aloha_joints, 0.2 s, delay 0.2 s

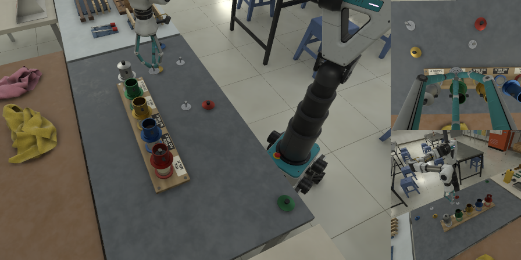R joints 113 78 -111 101 94 -90 -14, 498 -539 206, 0 0 -100, 81 59 0, 9, tips 0 -10 199, 10 5 199, -10 6 199. Torso joints 402. Base. Camera 998 184 860, -44 -44 -78, -69 73 -2
[1.971, 1.361, -1.943, 1.756, 1.646, -1.564, -0.248, 0.05, 0.000, -0.010, 0.199, 0.010, 0.005, 0.199, -0.010, 0.006, 0.199, 0.402, 0.000, 0.000, 0.000]

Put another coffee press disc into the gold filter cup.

[1.895, 1.043, -1.910, 1.467, 1.725, -1.513, -0.234, 0.00, 0.000, -0.006, 0.198, 0.003, 0.003, 0.197, -0.003, 0.002, 0.197, 0.402, 0.000, 0.000, 0.000]
